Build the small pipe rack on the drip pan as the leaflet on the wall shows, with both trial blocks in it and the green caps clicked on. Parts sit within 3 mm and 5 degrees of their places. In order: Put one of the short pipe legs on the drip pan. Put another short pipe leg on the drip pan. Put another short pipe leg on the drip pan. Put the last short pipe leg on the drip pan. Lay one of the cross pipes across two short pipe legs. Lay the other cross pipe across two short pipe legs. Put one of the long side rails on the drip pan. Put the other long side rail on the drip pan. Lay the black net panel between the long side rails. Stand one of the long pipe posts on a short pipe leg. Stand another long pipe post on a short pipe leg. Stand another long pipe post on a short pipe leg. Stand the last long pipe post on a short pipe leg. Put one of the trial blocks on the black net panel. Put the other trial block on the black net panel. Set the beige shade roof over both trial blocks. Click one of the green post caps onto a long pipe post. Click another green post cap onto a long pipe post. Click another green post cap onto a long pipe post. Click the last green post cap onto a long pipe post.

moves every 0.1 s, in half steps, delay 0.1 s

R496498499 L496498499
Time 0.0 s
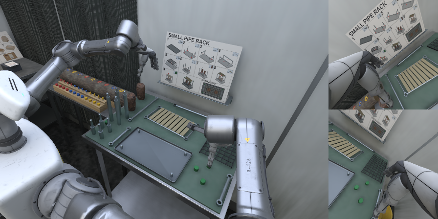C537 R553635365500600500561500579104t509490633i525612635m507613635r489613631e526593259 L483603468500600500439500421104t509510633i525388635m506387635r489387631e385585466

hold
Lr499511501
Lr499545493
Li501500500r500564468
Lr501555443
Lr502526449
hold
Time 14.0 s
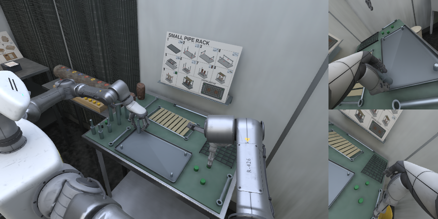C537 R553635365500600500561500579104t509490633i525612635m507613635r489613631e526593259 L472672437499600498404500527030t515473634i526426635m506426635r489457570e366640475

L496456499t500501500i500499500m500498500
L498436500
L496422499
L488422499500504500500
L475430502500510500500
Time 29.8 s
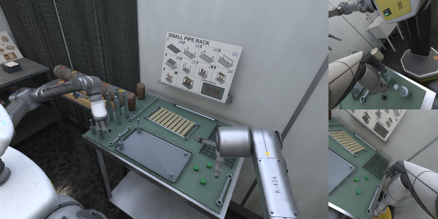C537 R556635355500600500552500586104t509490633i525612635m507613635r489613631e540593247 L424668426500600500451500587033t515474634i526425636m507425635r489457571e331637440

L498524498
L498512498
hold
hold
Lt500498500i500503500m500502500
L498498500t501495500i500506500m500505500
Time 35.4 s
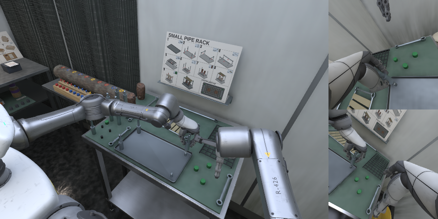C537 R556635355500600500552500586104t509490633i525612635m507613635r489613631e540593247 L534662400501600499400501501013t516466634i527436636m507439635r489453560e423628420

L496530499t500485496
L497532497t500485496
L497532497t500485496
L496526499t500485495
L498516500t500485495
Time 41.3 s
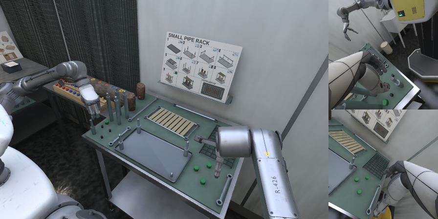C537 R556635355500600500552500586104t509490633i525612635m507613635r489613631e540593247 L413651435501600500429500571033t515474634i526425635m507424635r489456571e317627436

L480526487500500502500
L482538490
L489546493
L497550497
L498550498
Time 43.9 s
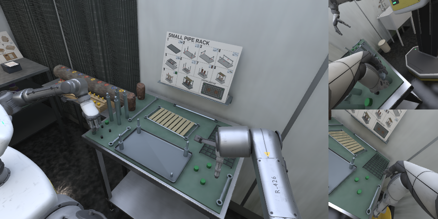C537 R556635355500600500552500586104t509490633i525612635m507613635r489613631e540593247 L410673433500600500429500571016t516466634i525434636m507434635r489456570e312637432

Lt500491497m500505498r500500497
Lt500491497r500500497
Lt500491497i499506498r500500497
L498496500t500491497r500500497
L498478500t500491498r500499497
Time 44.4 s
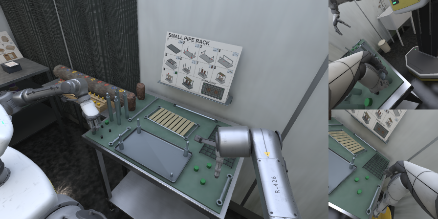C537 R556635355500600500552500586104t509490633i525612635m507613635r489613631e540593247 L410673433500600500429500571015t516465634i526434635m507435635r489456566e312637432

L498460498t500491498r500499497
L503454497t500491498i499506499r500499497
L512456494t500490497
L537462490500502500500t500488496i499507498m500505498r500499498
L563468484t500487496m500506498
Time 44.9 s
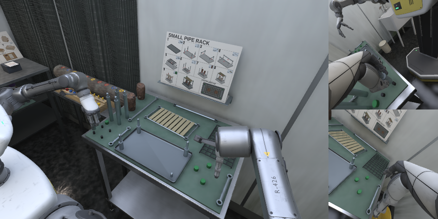C537 R556635355500600500552500586104t509490633i525612635m507613635r489613631e540593247 L412663433500600500429500571015t516466634i526435636m507435635r489455561e314634434

L585474478t500487496r500498499e587500534
L596474473t500487497e597500532
L598472467t500487497i498507498e598496529
L596472465t500487496
L595474462t500487496
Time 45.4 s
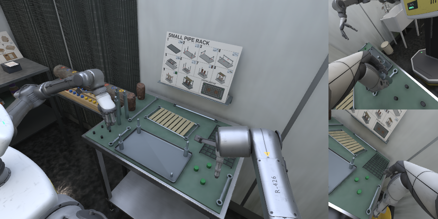C537 R556635355500600500552500586104t509490633i525612635m507613635r489613631e540593247 L434657427499600500430500572014t516465634i526435636m507435635r489453560e337633442

L596476458t500487496
L595488454t500487496
L593498452t500487496
L592504447t500487496
L591508445t500487496
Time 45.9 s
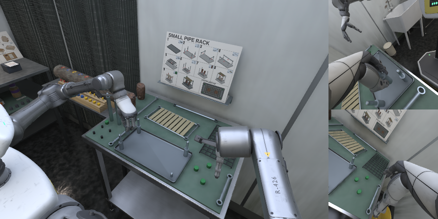C537 R556635355500600500552500586104t509490633i525612635m507613635r489613631e540593247 L461653416499600500430499572014t516465634i526434636m507435635r489453560e364631444

L587510442t500487496
L584510437t500487496
L583510435t500487496
L581510432t499487496
L580512430t499487496
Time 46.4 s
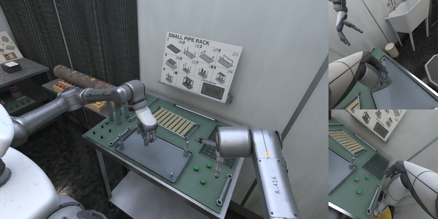C537 R556635355500600500552500586104t509490633i525612635m507613635r489613631e540593247 L487656398498600500430499572014t516465634i526434636m507435635r489453560e389632439

L578510428t499487496
L575510425t499487496e582492457
L571510424t499487496
L562508428t499487496
L549508437t499487496
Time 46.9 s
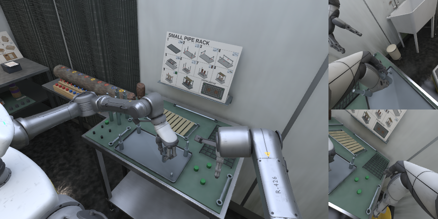C537 R556635355500600500552500586104t509490633i525612635m507613635r489613631e540593247 L508659378498600500430499572014t516465634i526434636m507435635r489453560e411630428

L533504456t499487496
L518502475t499487496
L507498489t499490497i499507498m500505498
Lt498492497i499506498m500504498
Lt498492497
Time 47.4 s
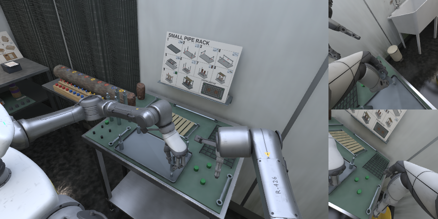C537 R556635355500600500552500586104t509490633i525612635m507613635r489613631e541593247 L515660370499600500430499571014t516465634i526435636m507435635r489453560e421630421

Lt498491497
L496500499t498491498i499505499m500503499
L496512499498500500500t498490498
L494524499t498490498
L496528499498500502500t498491497i499505498
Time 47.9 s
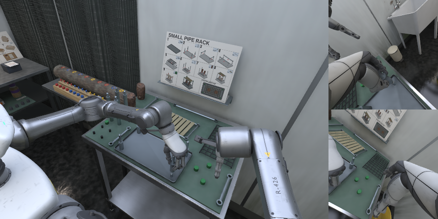C537 R556635355500600500552500586104t509490633i525612635m507613635r489613631e540593247 L515662370499600499430500571015t516466634i526435636m507435635r489453560e420631421

L496526499t498491497
L497528497t498491497
L496530499t498491497
L498524500t498491497
L498516500t498491497
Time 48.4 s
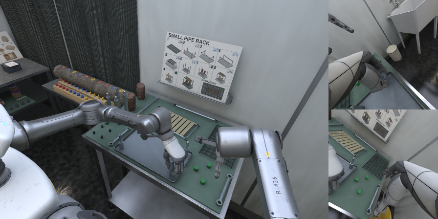C537 R556635355500600500552500586104t509490633i525612635m507613635r489613631e540593247 L515670370499600498430500571015t516466634i526435636m507435635r489453560e419636421

L496510499t498491498
Lt498491498
Lt498491498
Lt498490497i499506498m500504498
Lt498491498i499505499
Lt498490497i499506498
Lt498488496m500505498
Ri499500500m500493500r500499500 Lt498488496i499507498
Ri496500500m499472494r499479500 Lt498488496
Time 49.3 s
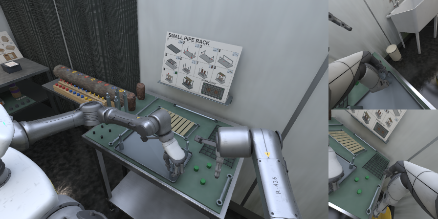C537 R556635355500600500552500586104t509490633i525612635m507613635r489613631e541593247 L515672370499600498430500571014t516465634i526435636m507435635r489453560e419638421

Ri493500500m499446474r499445485 Lt498489497
Ri493500499m500444451r500436458 Lt498489497
Rm501465457r501454444 Lt498489497
Rm501488472r502483456 Lt498488497
Lt498488496
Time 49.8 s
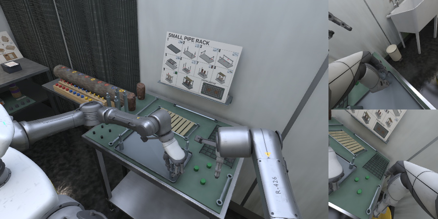C537 R556635355500600500552500586073t509490633i517609635m506549592r488546593e540593247 L515672370499600498430500571014t516465634i526435636m507435635r489453560e419638421

Rm500499494r501500493 Lt498488496
Lt498488496
R494498501502500502500m500500498 Lt498488496
R487498505503500505500 Lt498488496
R477496509506500510500 Lt498488496
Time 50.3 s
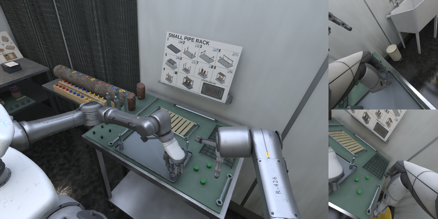C537 R555635355499600500552500586071t509490633i517608636m506547580r490543571e540593247 L515672370499600498430500571014t516465634i526435636m507435635r489453560e419638421

R468494515508498518500 Lt498490497i499506498m499504498
R456490521513498525500 Lt498492498i499505498m500503499
R449486527516500530500 Lt498492498
R442478530518502537500e506510508 Lt498491498
R437470533521502544500e505506507 Lt498490498m500504499
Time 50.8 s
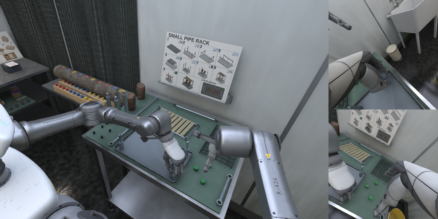C537 R546633360481598509551502586071t509490633i517608636m506547580r490543571e542595248 L515672370499600498430500571015t516466634i526435635m507435635r489453560e419638421

R434460536521504550500e506508508 Lt498490497i498506499
R435448541524506559500 Lt498488496i498507498m499505498
R441438542524510565500 Lt498490497i498506498
R453426543525514569500e508516508 Lt498492497m500504498
R468416542524518575500e508512512 Lt498492498
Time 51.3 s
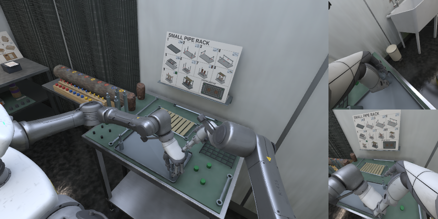C537 R528621372439573529553510584071t509490633i517608636m506547580r490543571e543598250 L515672370499600498430500571014t516465634i526435636m507435635r489453560e419638421

R484410542523520581500e508516508 Lt498490497m500504499
R507408543520524585500e511520515 Lt498491498i499505499m500503499
R533412544516528590500e511520515 Lt498491498
R558420544513532595500e511518517 Lt497491498
R580430543508536600500e511522515 Lt497490497i499506498m500504499
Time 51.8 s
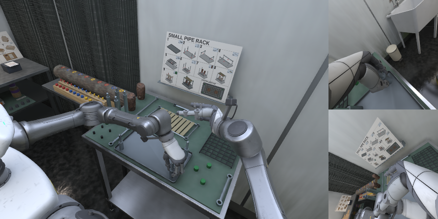C537 R526595384415508553552536578071t509490633i517608636m506547580r490543571e545601252 L515672370499600498430500571015t516466634i526434636m507435635r489453560e419638421

R597442541505540606500e512524519 Lt498489497i499507498
R610452539500542615500e513524524 Lt497491497i499506498
R619462537498544625500e513522524 Lt498489497i499506498
R620470533496546634500 Lt497491497i499505498
R609478525496544645500 Lt497490497i499506498
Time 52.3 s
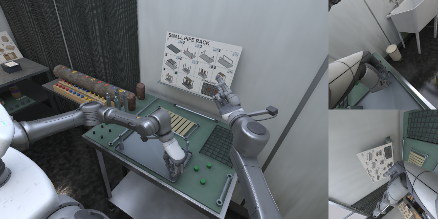C537 R556577396469442575519573565071t509490633i517608636m506547580r490543571e548605257 L515672370499600498430500571014t516465634i526435636m507435635r489453560e419638421

R586482509496542645500e513510540 Lt498488496i499507498m500505498
R561488495497540639500 Lt498487496
R537496484496540633500 Lt498487496
R522506474494538626500 Lt497492498i498505499m500503499
R508522467489538621500e506486538 Lt497490497i498506498m499504498
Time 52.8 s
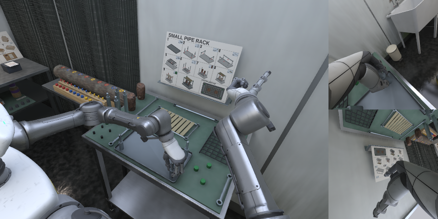C537 R582576398566472569451554569071t509490633i517608636m506547580r490543571e551606266 L515672370499600498430500571014t516465634i526435636m507435635r489453560e419638421

R496538462482536613500e505486540 Lt498489497i498507498m499505498
R486554462474532605500e504488536 Lt498487496
R478562460466528595500e504486538 Lt497489497i499506498
R471564458462520584500e503484533 Lt497489497
R466558459463512574500e502486529 Lt497489497
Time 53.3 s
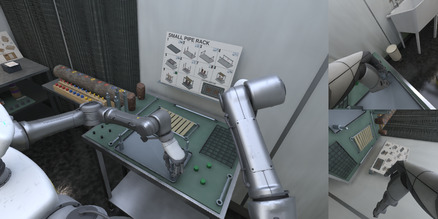C537 R582592387569560541443510582071t509490633i517608636m506547580r490543571e551601274 L515672370499600498430500571014t516465634i526435636m506435635r489453560e419638421

R466546461465506564500e500486527 Lt497489497
R465534463469502554500e501488525 Lt497489497
R467522466473500547500e501490523 Lt497488496i499507498
R470514471477496540500e501490523 Lt497487496
R473506473480496532500e501492523 Lt497487496
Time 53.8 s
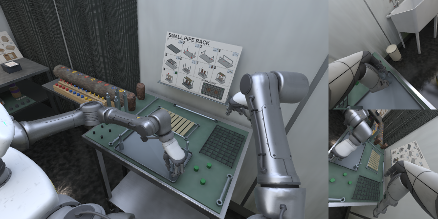C537 R571605376525596513444503583071t509490633i517608636m506547580r490543571e551598278 L515672370499600498430500571014t516465634i526435636m506435635r489453560e419638421

R476502478484496527500e500494518 Lt497487496
R480498481489496522500e501496515 Lt497487496
R485496486493496515500e500498510 Lt497487496
R490498491494498507500 Lt497487496
R495498497 Lt497487496
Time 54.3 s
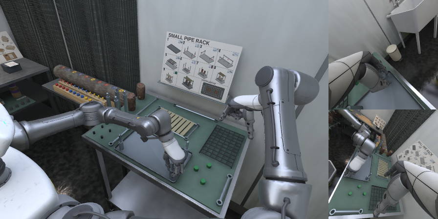C537 R565606370501600501441500580071t509490633i517608636m506547580r490543571e551595280 L515672370499600498430500571014t516465634i526435636m506435635r489453560e419638421

Lt497487496
Lt497487496i498508498
Lt497487496
Lt497487496
Lt497487496
Lt497487496
R494496499 Lt497487496
R492496498 Lt497487496i498508497
Lt497487496
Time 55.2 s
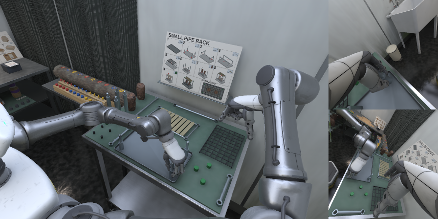C537 R564606369500600500441500580071t509490633i517608636m506547580r490543571e551595281 L515672370499600498430500571014t516465634i526435636m506435635r489453560e419638421

Lt497487496
Lt496487496
R498506498500498500500t501505501i499500500 Lt498492498i499505499m500503499
R501530494500494500500t501508501i499497500 Lt500499500i500501500m500501500
R504558491500490500500t502511501i500493500 Lt500501500i500499500m500499500
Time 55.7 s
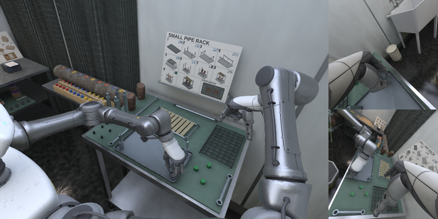C537 R564607369500600500440500580069t509493634i516607636m506547580r490543571e551595281 L515672370499600498430500571014t516465634i526434636m506435635r489453560e419638421

R509584488502486500500t502510500i500491500 L498498500
R512600484500482500500t501510499i500491499 Lt500501500i500499500m500499500
R512606482500482500500t502509497i500491496 Li500499500m500499500
R510606484500482500500t502510493i500490493e503532486 L496488499t499504500i500496500m500495500
R510604484500482500500t502510490i500490490e505528497 L496466499t499506500i500493500m500493500r500502504
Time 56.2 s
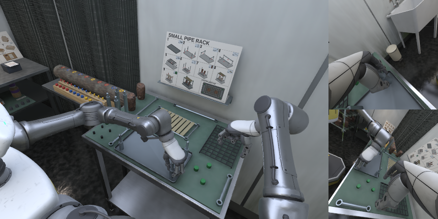C537 R568633365500600500429500570045t512509632i516592634m506547580r490543571e552604275 L515672370499600498430500571018t516467634i526432636m506433635r489453560e419638421

R510604482500480500500t502510491i500490491 L496442499t500502500i500498500m500497500r500503506
R512606482500482500500t502510495i501491495 L496424499t499503500i500497499m500497500r500503507
R512602484500484500500t501508498i501490498 L493418503500498500500t499504500i500496499m500496500r500501506
R509592486500486500500t501506499i501490500 L483424511500494500500t499504500r500500505
R507574489500490498500i501495500 L467436527500490500500t500502500
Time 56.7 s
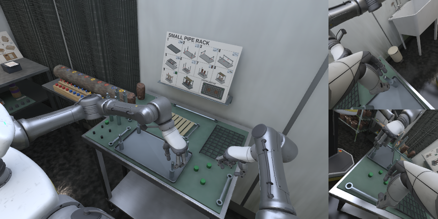C537 R571662361499600500418499557022t515524623i517576624m506547580r490543571e553613274 L514655370499600498429500571032t515474634i526426635m506426635r489456568e420629422

R502546492500494498500t501503500i501496500 L446448547500482500500r500500502
R497524495t500504500 L428458562500476500500
L421464568500472500500e419486551
Rt500501499i500498499 L420466570500472500500e413484548
Rt500509497i501490496m500500498r500501498 L423464569500472500500
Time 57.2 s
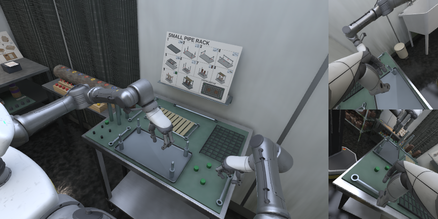C537 R572671360499600500416499554014t516529622i518571624m506547580r490543571e553618274 L498643385500600498416501555035t514475634i526424635m506424635r489456571e405623433

Rt500502500i499499500m500500501r500501500 L423466569500472502500
R498498500t500506499i500495498m500500499r500500499 L422466570500472502500
Rt499498502i499505502m500500501r500500501 L422466572500472502500
L420466572500472502500
Rm500500501 L420466570502472502500
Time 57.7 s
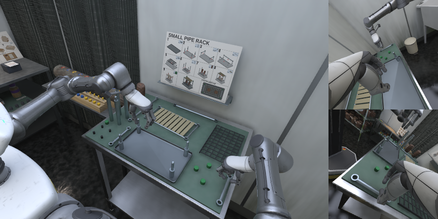C537 R572672360500600500416499554008t517533622i518568623m507547579r490544571e553617274 L478634404501600498405501531035t514475634i526424635m506424635r489456571e381619442

Rt500499500 L422466570502472500500
L422466570500472500500
L420466570500472502500
L420464570502472502500
L422464570502472500500
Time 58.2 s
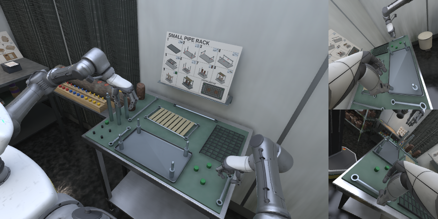C537 R572671360500600500416499554011t517531622i518570624m507547580r490544571e553617274 L459626422501600499400501508035t514475634i526424635m506424635r489456571e357614445

L422466570500472500500
L422466570500472502500
R498498500 L420466570502472502500
L421466568502472502500
L423466569500472500500
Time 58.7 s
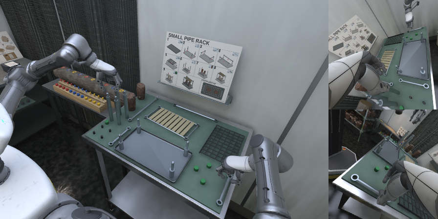C537 R573672360500600500416499554011t517531622i518570624m507547580r490544571e553617274 L437616443501600499402501479035t514475634i526424635m506424635r489456571e336609442

L422466570500472500500
L420466570502472500500
L423464569502474502500
L426466565502478502500
L433470559502484500500
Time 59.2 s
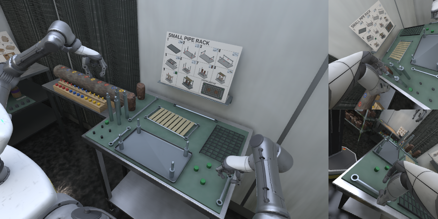C537 R572671360500600500416499554011t517531622i518570624m507547580r490544571e553617274 L418608460501600499410500457035t514475634i526424635m506424635r489456571e321604436

L446476547502492500500
L464484531
L480492516
L490496506
hold
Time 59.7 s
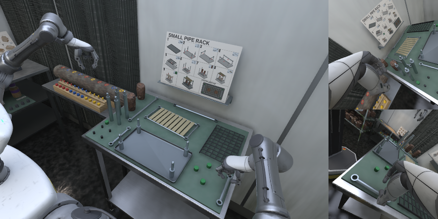C537 R572671360500600500416500554011t517531622i518570624m507547580r490544571e553617274 L406602472500600500413500450035t514475634i526424635m506424635r489456571e316601433

L498498498
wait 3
R498498498
hold
hold
R494514488
R492532480
R492540480
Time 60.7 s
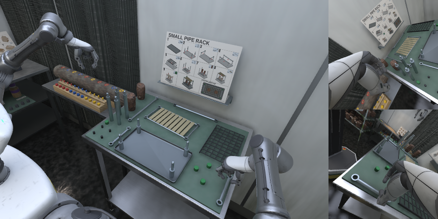C537 R572673359500600500416500554011t517531622i518570624m507547580r490544571e553618273 L406602472500600500413500450035t514475634i526424635m506424635r489456571e316601433

R493538486
R494534492498500500500
R497526497
R498512500
R498502500
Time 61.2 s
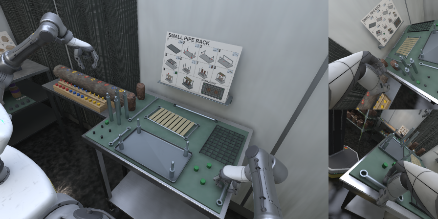C537 R571682356500600499416500554011t517531622i518570624m507547580r490544571e553621271 L406602472500600500413500450035t514475634i526424635m506424635r489456571e316601433

Rt500502500i500499501
Rt501505500i501496501
hold
Rt501505500i500496500
Rt500501500i500495500
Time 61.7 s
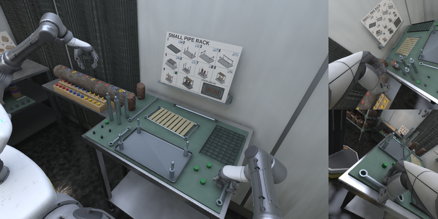C537 R571683356500600499416500554006t517535622i519568624m507547580r490544571e553621271 L406602472500600500413500450035t514475634i526424635m506424635r489456571e316601433

Rt500499500i500495500
hold
Ri501495500
Ri501495500
Ri501494500
hold
Ri500494500
Rt500503499i500497498
